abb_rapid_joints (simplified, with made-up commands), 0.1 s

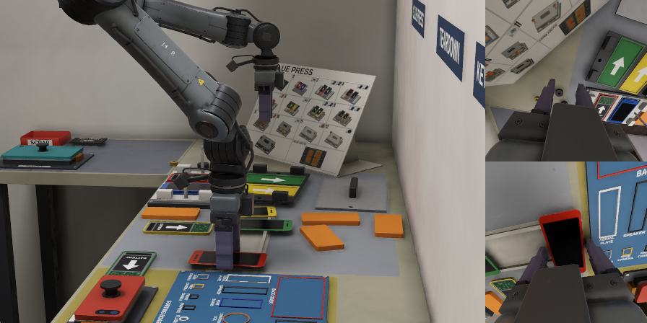R joints -20 50 -29 87 -35 -35 74, 185 -401 22, 0 0 -100, -3 -100 0, 77. L joints -39 -9 12 119 -5 -80 -10, 193 284 143, 0 0 -100, -1 -100 0, 43. Torso joints 765. Base. Camera 380 -1779 556, -12 96 -25, 99 12 -1
T_ROB_R: MoveAbsJ [-19.9,50.5,-29.5,87.5,-34.5,-34.8,74.2], v10, fine, tool0;
T_ROB_R: g_MoveTo 77.2;
T_ROB_L: MoveAbsJ [-38.9,-8.6,11.8,119.4,-5.4,-79.7,-9.7], v10, fine, tool0;
T_ROB_L: g_MoveTo 42.5;
Set_torso [765.0];
Set_base [0.0,0.0,0.0];

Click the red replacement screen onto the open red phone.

T_ROB_R: MoveAbsJ [-19.9,50.4,-29.5,87.4,-34.5,-34.8,74.1], v10, fine, tool0;
T_ROB_R: g_MoveTo 56.2;
Set_base [-0.1,-0.1,0.0];
